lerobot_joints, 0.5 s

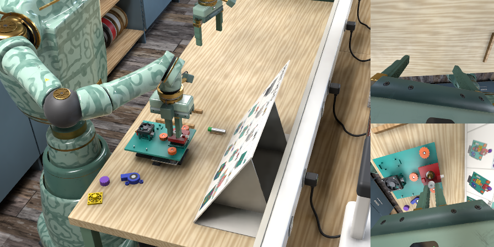R joints 86 38 -86 98 116 -108 4, 488 -177 114, 0 0 -100, 100 0 0, 14. L joints 95 65 -92 113 121 -105 65, 432 317 151, 1 0 -100, -29 -96 0, 110. Torso joints 357. Base. Camera 973 -1252 1055, -31 73 -61, 94 34 -6
{"right_j1.pos": 86.0, "right_j2.pos": 38.1, "right_j3.pos": -86.0, "right_j4.pos": 98.0, "right_j5.pos": 116.5, "right_j6.pos": -108.0, "right_j7.pos": 4.4, "right_grip.pos": 13, "left_j1.pos": 95.3, "left_j2.pos": 64.9, "left_j3.pos": -92.3, "left_j4.pos": 113.1, "left_j5.pos": 121.5, "left_j6.pos": -105.5, "left_j7.pos": 64.6, "left_grip.pos": 100, "t1.pos": 356.6, "forward.pos": 0.0, "left.pos": 0.0, "turn_left.pos": 0.0}

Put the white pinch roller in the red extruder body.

{"right_j1.pos": 84.8, "right_j2.pos": 38.0, "right_j3.pos": -86.0, "right_j4.pos": 97.7, "right_j5.pos": 115.0, "right_j6.pos": -107.1, "right_j7.pos": 3.8, "right_grip.pos": 9, "left_j1.pos": 95.3, "left_j2.pos": 64.9, "left_j3.pos": -92.3, "left_j4.pos": 113.1, "left_j5.pos": 121.5, "left_j6.pos": -105.5, "left_j7.pos": 64.6, "left_grip.pos": 100, "t1.pos": 356.6, "forward.pos": 0.0, "left.pos": -0.1, "turn_left.pos": 0.0}
